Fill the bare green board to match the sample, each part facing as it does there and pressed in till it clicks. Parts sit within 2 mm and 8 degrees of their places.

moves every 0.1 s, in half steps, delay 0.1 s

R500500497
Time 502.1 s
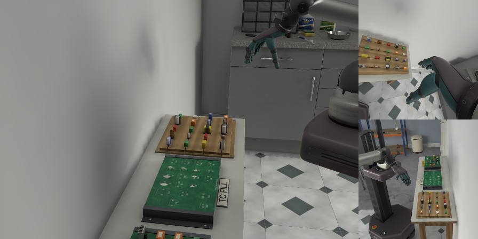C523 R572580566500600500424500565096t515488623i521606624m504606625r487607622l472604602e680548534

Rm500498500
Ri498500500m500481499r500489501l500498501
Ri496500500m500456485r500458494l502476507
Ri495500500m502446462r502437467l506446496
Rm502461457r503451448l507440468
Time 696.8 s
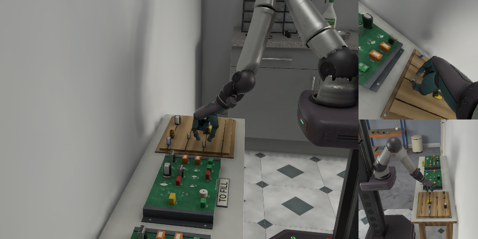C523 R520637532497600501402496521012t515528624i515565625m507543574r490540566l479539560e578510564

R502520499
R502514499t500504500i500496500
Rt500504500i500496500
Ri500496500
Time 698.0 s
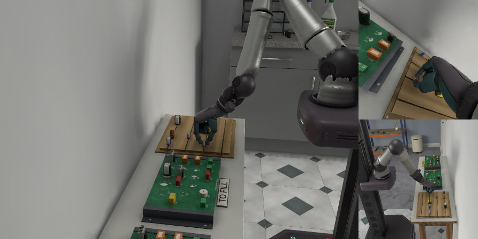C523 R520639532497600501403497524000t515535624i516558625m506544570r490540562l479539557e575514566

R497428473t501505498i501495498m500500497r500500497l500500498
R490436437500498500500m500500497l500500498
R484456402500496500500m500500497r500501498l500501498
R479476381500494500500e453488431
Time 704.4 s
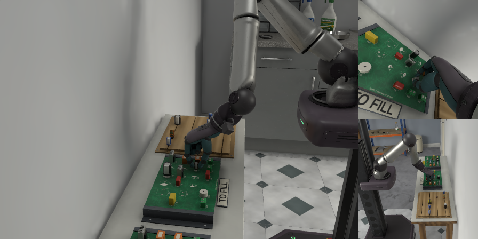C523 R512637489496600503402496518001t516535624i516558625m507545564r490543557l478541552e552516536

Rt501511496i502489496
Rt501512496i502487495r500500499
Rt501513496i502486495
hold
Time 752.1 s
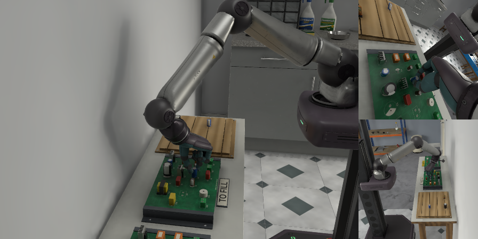C523 R510635479503600501581497558002t516535624i516559625m507545563r490543556l478542551e538532509

R501514502
hold
R503510501
hold
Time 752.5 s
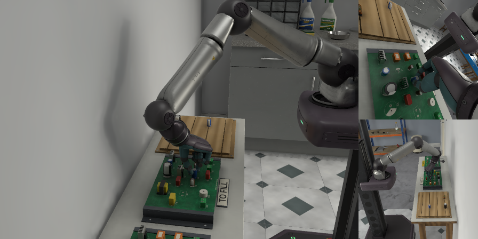C523 R510636479503600501581497558002t516535624i516559625m507545563r490543556l478542551e537533508

hold
R501504502t501515495i503484494
R501500502t500499500i500499500
Rt500498500i500502500
Rt500496500i499504500
R503498501t500496500
hold
Rt500498500i500501500m500500502r500498502l500499501
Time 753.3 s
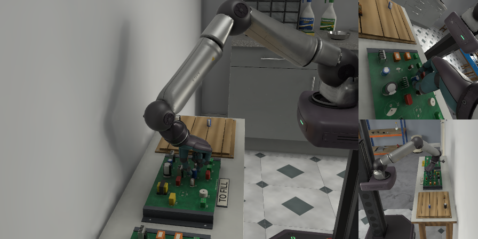C523 R510636479503600501581497558008t515531624i515563626m507545563r490543556l478542551e537533508

Rm500498506r500499504l501498505
R501486502m500499504r500497505l500499503
R503474507m499499507r500499506l501498505
R506460530l500500503
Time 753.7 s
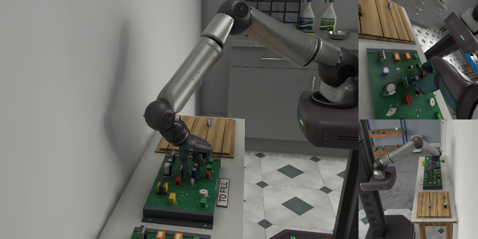C523 R510636479503600501581497558010t515529624i516564626m507544567r490541560l478541555e537533509

R513454560t500497501i500503500m500500505r500501503l500500502
R519462594r500500502l500500502
R524474620t500498500m500500502
R528488634500502500500
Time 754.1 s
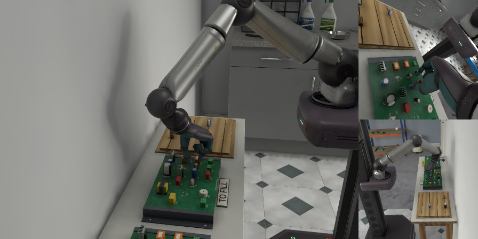C523 R511629486503600501581497558013t515527625i516567626m507543573r490541565l478540558e541526514

R528494640
R529498642l501499501
R529498642e539466564
R530498644
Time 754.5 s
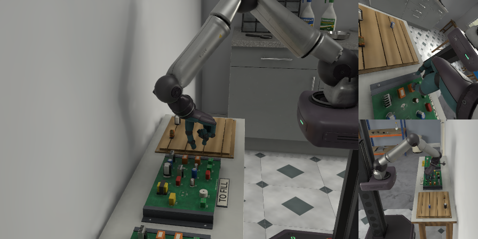C523 R515628508502600501582497558014t515527624i516567626m506543574r490540566l479539559e546519527

R529498642
R529498642502502499500
R529498642
R529500642
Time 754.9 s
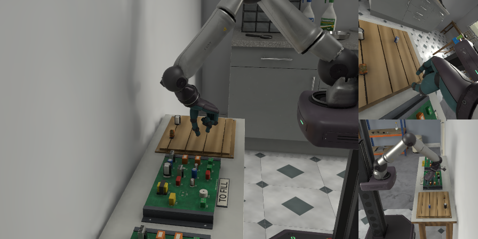C523 R519628531503600501582497558014t515527624i516567626m506543574r490540566l479539560e553515537

R529500642
R529500642
R528502640
R527508632
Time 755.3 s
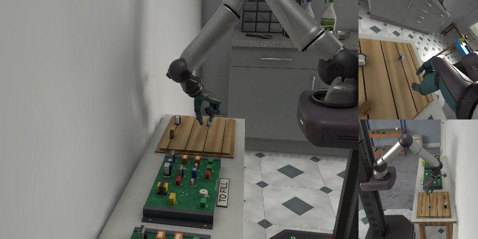C523 R523628554503600501582497557014t515527624i516567626m506543574r490540566l479539560e559513546

R525516618503502501500
R520524585
R512528554
R506522524500500500500
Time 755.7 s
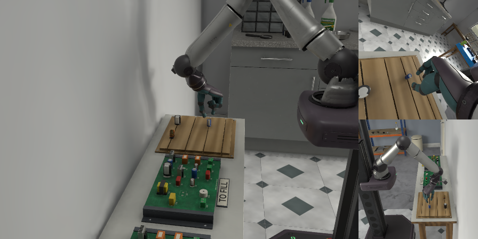C523 R527630571503600502582497557014t515527624i516567626m506543574r490540566l479539560e563514553

R504514509
hold
hold
hold
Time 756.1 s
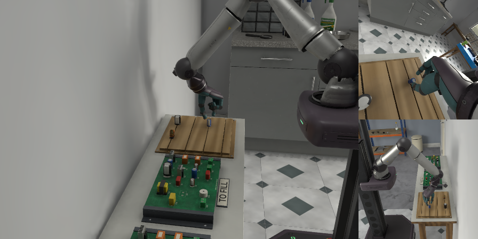C523 R528633576503600502583497556014t515527624i516567626m506543574r490540566l479539560e562516555

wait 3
R499498498
hold
hold
R502500499
hold
hold
R502508499500494500500
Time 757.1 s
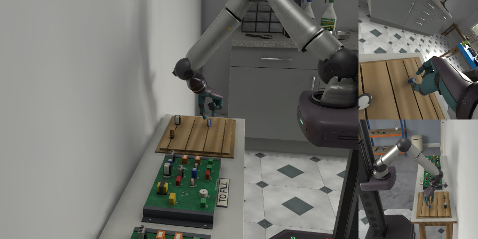C523 R528634576503600502583497556014t515527624i516567626m506543574r490540566l479539560e562516555

R502516499500488500500
R502522499500488500500
R502522499t500505500i500494500
R502518499
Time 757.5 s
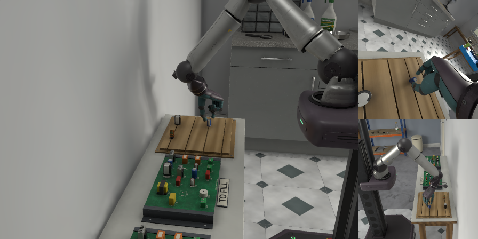C523 R528636576503600502580496560013t515527624i516567626m506543574r490540566l479539560e561517555

R502514499i500494500
Rt500504500i500494500
Rt500504500i501494500
Rt499500500i500497499
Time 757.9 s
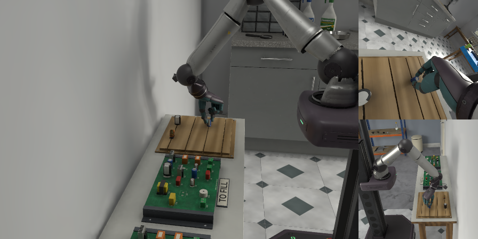C523 R528638576503600502579496561005t515532624i516561626m506543574r490540566l479539560e560518556

Rt500506498i501492497m500500499l500500499
Rt501512496i502487495m500500497r500500497l500500497
Rt502517494i502485494
R502494499t502516495m500500497r500500497l501500497
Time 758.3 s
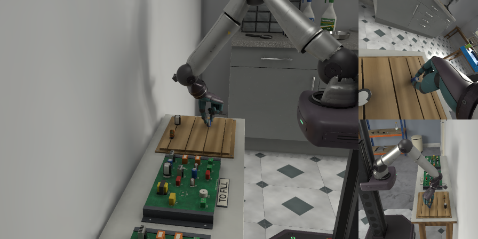C523 R528638576503600502579496561003t515532624i516558625m506543572r490540564l479539558e560518556

R503480501t502516495i503485494m500500497r500500497l501501497
R501458497500496500500m500500497
R500434489500488500500m500500497r500500497l500500498
R495428474500474500500m500500497r500500497l500500498
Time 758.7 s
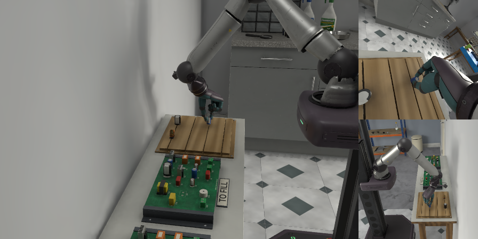C523 R528635576503600502578497562003t515533624i517558625m506543569r490540561l479540555e561517555

R489440455500454500500
R483462440500438500500m500500497r500501498l500501498
R481478430500430500500
R479488426500426500500
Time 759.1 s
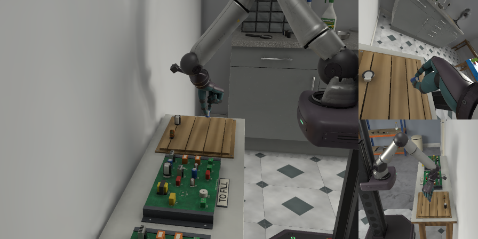C523 R525626569502600503560497580003t515533624i517558625m506544565r491540558l479540552e566509550

R481494425500424500500t503516495m500501498r499501499l500501499
R481498425500424500500
R481500425500424500500
R480498428500426500500r500502499l500501500
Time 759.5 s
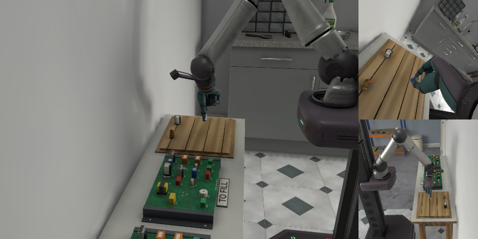C523 R522625557501600503523496597003t515533624i517558625m506545563r490541557l478541551e568504544

R481498425500426500500
R482498427500424500500
R482500427500424500500
R480500428498424501500
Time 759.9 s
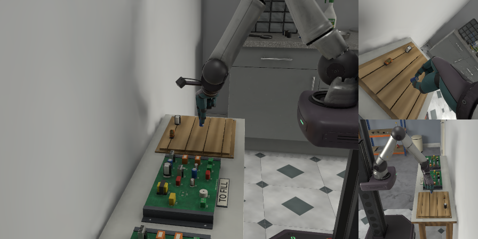C523 R518625545500600504481496598003t516533624i517558625m506545563r490543556l478542551e569501539

R479500426498424501500
R481498425500424500500
R482498427500426500500
R482498427500426500500
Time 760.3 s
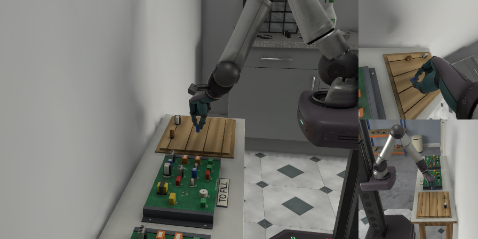C523 R514625533499600504442496581003t516533624i517558625m506545563r490543556l478542551e571499536

R482500427498426501500
R480498428498424501500
R481498430500424500500
R481498430501424502500
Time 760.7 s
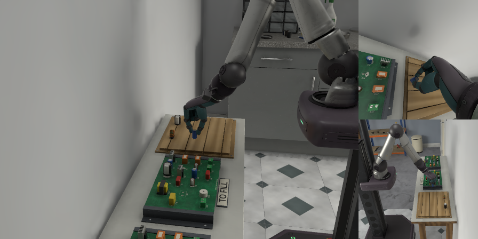C523 R511625522498600502414497551003t516533624i517558625m506545563r490543556l478542551e572498535

R481498430501424502500
R482498427498424501500
R480498428498424501500e491514530
R480500428498426501500t503517494i501486495e486520534
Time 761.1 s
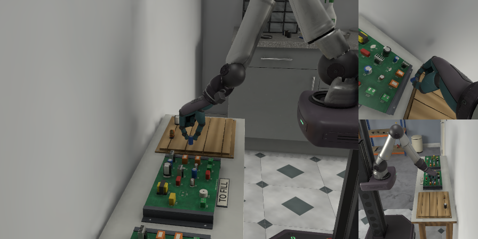C523 R507625510497600502401496510003t516533624i517558625m506545563r490543556l478542551e573498537

R481502430500426500500e481526537
R481504430500426500500e477532536
R481510432500428500500e469538535
R483518442498438501500t503515495e464542533
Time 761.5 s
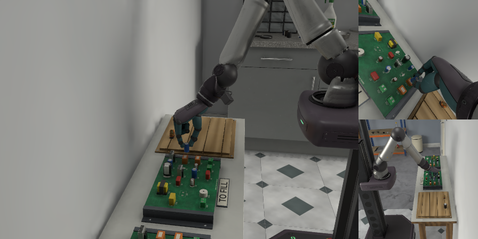C523 R504626498497600500405497469003t516534624i516559626m506545563r490543556l478542551e570502542

R487526455498452501500
R492528471498468501500
R497526484t501515495i503484494
R501520493
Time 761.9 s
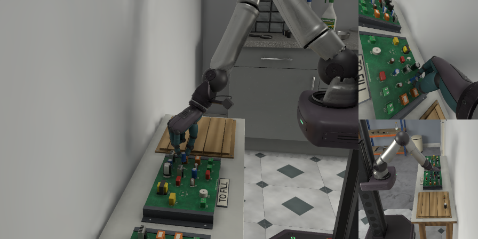C523 R502629491497600499416497447003t518534624i516558626m506545563r490543556l478542551e564508546

R502516499
R501510502
R501506502
R503504501
